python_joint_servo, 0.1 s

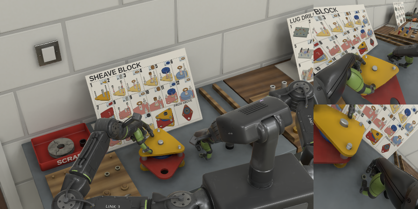R joints 103 20 -98 119 -118 81 -85, 415 16 10, -1 0 -100, 99 17 0, 13, tips 17 27 106, 17 67 108, 6 43 74, -10 40 66, -21 39 59. L joints 85 72 -72 110 110 -57 25, 447 203 95, -19 -52 -83, -93 37 -1, 48, tips 19 -4 123, 16 -90 123, 6 -44 74, -10 -40 66, -21 -39 59. Torso joints 305. Base. Camera -752 471 1178, 78 -19 -60, -28 -96 -5
right.servo_j([1.798, 0.343, -1.715, 2.085, -2.064, 1.420, -1.492])
right.gripper.move(0.013)
right.move_thumb(0.017, 0.027, 0.106)
right.move_index(0.017, 0.067, 0.108)
right.move_middle(0.006, 0.043, 0.074)
right.move_ring(-0.010, 0.040, 0.066)
right.move_little(-0.021, 0.039, 0.059)
left.servo_j([1.481, 1.251, -1.248, 1.917, 1.926, -1.000, 0.436])
left.gripper.move(0.048)
left.move_thumb(0.019, -0.004, 0.123)
left.move_index(0.016, -0.090, 0.123)
left.move_middle(0.006, -0.044, 0.074)
left.move_ring(-0.010, -0.040, 0.066)
left.move_little(-0.021, -0.039, 0.059)
torso.move(0.305)
base.move(0.000, 0.000, 0.000)

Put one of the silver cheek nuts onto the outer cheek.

right.servo_j([1.778, 0.341, -1.733, 2.085, -2.094, 1.408, -1.487])
right.move_index(0.017, 0.067, 0.107)
right.move_little(-0.021, 0.039, 0.060)
left.servo_j([1.460, 1.255, -1.268, 1.935, 1.898, -0.977, 0.445])
left.move_thumb(0.011, -0.004, 0.123)
left.move_index(0.012, -0.090, 0.124)
